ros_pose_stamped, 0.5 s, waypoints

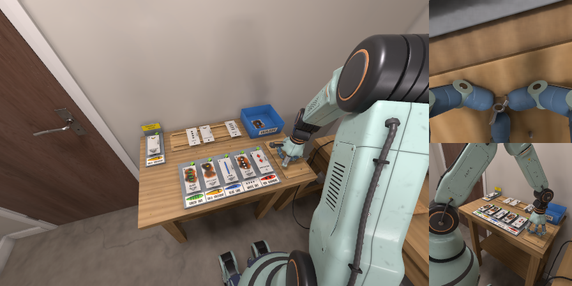R 360 -243 -5, 0 0 -100, 71 -71 0, 16, tips 0 -16 132, 14 8 132, -14 8 132. Base. Head -16 50. Camera 48 189 621, 62 -18 -77, -28 -96 0
pose: {position: {x: 0.3605, y: -0.2430, z: -0.0051}, orientation: {x: 0.924, y: 0.382, z: -0.001, w: 0.001}}
gripper: {position: 0.0159}
thumb: {thumb_x: 0.0000, thumb_y: -0.0162, thumb_z: 0.1321}
index: {index_x: 0.0135, index_y: 0.0079, index_z: 0.1321}
middle: {middle_x: -0.0138, middle_y: 0.0082, middle_z: 0.1321}
base: {forward: 0.0000, left: 0.0000, turn_left: 0.000}
head: {pan: -0.279, tilt: 0.872}

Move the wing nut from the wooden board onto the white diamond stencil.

pose: {position: {x: 0.3603, y: -0.2430, z: -0.0059}, orientation: {x: 0.925, y: 0.381, z: -0.001, w: 0.001}}
gripper: {position: 0.0093}
thumb: {thumb_x: 0.0000, thumb_y: -0.0163, thumb_z: 0.1322}
index: {index_x: 0.0122, index_y: 0.0068, index_z: 0.1322}
middle: {middle_x: -0.0079, middle_y: 0.0047, middle_z: 0.1327}
base: {forward: -0.0001, left: 0.0001, turn_left: 0.000}
head: {pan: -0.281, tilt: 0.870}
